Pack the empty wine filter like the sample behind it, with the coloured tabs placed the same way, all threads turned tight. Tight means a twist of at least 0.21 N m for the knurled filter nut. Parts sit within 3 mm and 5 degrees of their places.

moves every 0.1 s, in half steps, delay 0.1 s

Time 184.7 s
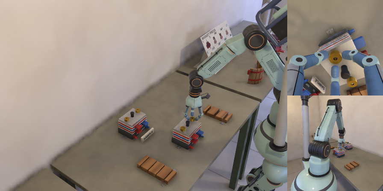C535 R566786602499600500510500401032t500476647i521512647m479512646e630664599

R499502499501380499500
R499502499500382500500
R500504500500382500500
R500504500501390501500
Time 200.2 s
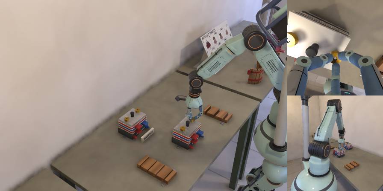C535 R566786602500600500583500556014t500487645i515506646m487509645e630664599

R499504499499568499500
hold
hold
hold
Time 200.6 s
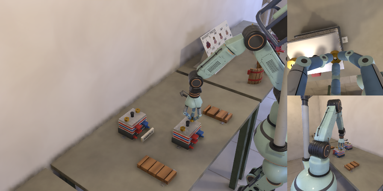C535 R566786602500600500598500518014t500487645i516506646m487509645e630664599

R499502499500498500500t500503499i491498496m506495497
R499500499500486500500t500497500i496501498m500498499
R499498499500446500500t500492502i503505501m494501501
R500496497500406500500t500490502i505506501m492503501
R501496499500390500500i506505501
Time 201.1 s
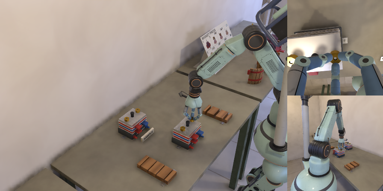C535 R566786602500600500593500536017t500484645i515508645m486509645e630664599

R500500500500384500500
R500500500500384500500i502501500
R500502500500386500500
R501504499500386500500
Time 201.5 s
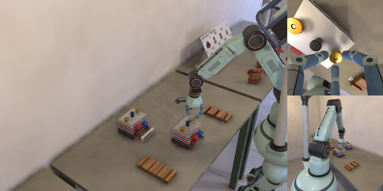C535 R566786602500600500525500597032t500477647i521512646m479512646e630664599

R501508501500382500500
R501512501500384500500
R500514500500394500500
R500510500500432500500
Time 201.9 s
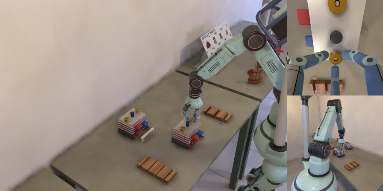C535 R566788602501600500442500582032t500476647i521512646m479512646e629665599

hold
R500502500500496500500
R500500500
hold
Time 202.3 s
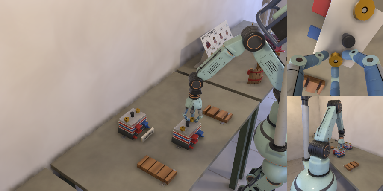C535 R566789602501600500427500568032t500476647i521512646m479512646e628665599

Rt500505500i496498500m504498500
hold
Rt500505500i496498500m504498500
Rt500505500i501500500m499500500
Rt500505498i493496497m507496497
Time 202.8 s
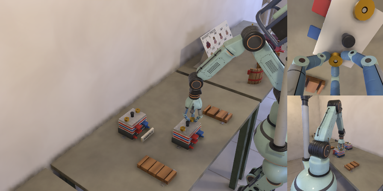C535 R566789602501600500427500568026t500482647i519511647m481511647e628665599

Rt500515492i479488488m521488488
Rt500524485i468482478m531482478
Rt500526483i467481474m533480474
Ri467482475m532481475
Rt500525484m532480475
R500498500500504500500
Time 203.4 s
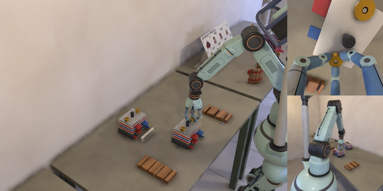C535 R566789602501600500427500568021t500484645i517509646m483511646e628665599

R500498500500524500500i467484476
R499498501500544500500
R499498501500554500500
R500498500500556500500
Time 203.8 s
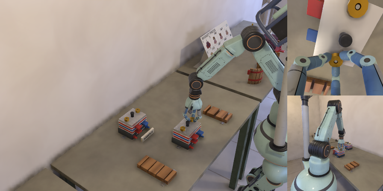C535 R566789602501600500443500583021t500484645i518508646m484511646e628665599

R500498500499556501500
R499498499499556501500t500525485i465485476m530478476
R499498499500556500500
R497498500500556500500i465486476m529476476
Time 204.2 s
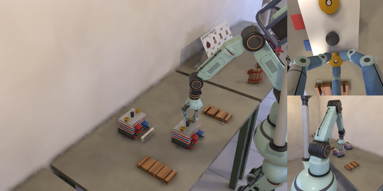C535 R566789602500600500477500597021t500484645i518508646m485513646e628665599

R497498500500556500500i464486475m528475476
R497498500500552500500
R497498500500534500500
Ri463487474m526474476
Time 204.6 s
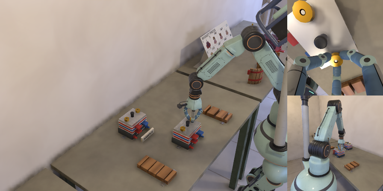C535 R566789602500600500520500598021t500484646i518508646m486513645e628665599

hold
hold
R497498500500514500500i463488475m526473476
R497498500500528500500
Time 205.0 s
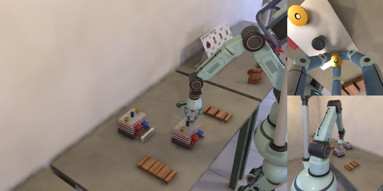C535 R566789602500600500523500597021t500484646i518508646m486513645e628665599

R497498500500534500500
R497498500500534500500t501525485m525472476
R499498501500534500500
R499498501499532501500t501525485i463489475m525471476
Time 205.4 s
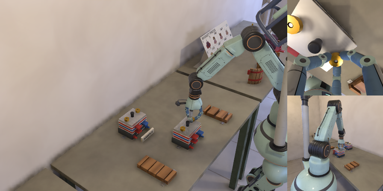C535 R566789602500600500543500590021t500484646i518509646m486513645e628665599

R497498500499532501500
R497498500500532500500
R499498501500522500500
Rt501525485m527480478
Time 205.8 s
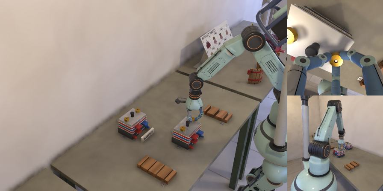C535 R566789601500600500564500577020t500484645i518509646m483503645e628665599

Rt501524485m529485479
Rt501524485i462488474m530486479
Rt501519489i472487482m523489485
Rt500507497i489496495m508496496
R500494503t500499500i500501500m499500500
R500480503500498500500t500497500i502502500m497501500
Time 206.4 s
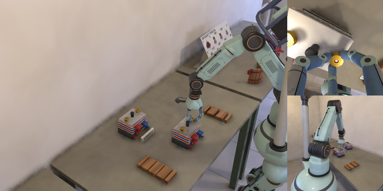C535 R566789601500600500565500576022t500483646i519509646m482503645e628665599

R503464503t500496500i503503500m496501500
R515454504500496500500t500493500i504503500m496506500
R531450509i502502500m498507501
R556450518m499506501
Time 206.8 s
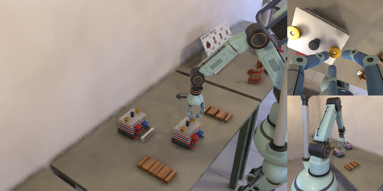C535 R567781602499600500564501577032t500477646i522512646m478507645e633662599

R577454525500498497500m500504501
R584458527
R579464527
R561472519500500500500m500501500
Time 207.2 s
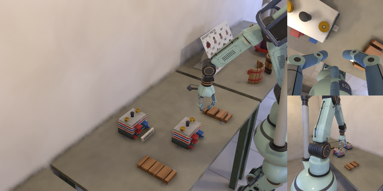C535 R586770608500600500563500578035t500475646i522513646m478512646e653652599

R541480513
R520490506
hold
hold
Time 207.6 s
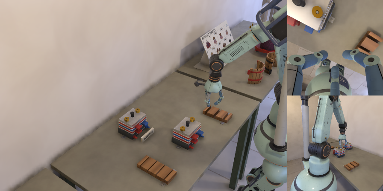C535 R591767610500600500563501578035t500475646i522513646m478513646e659650599

hold
hold
hold
hold
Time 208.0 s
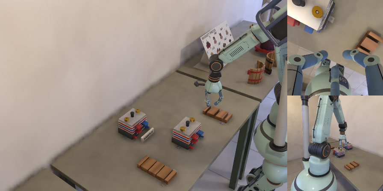C535 R591767610500600500563500578035t500475646i522513646m478513646e659650599

hold
hold
hold
hold
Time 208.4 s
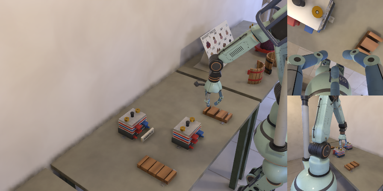C535 R591767610500600500563500578035t500475646i522513646m478513646e659651599

done
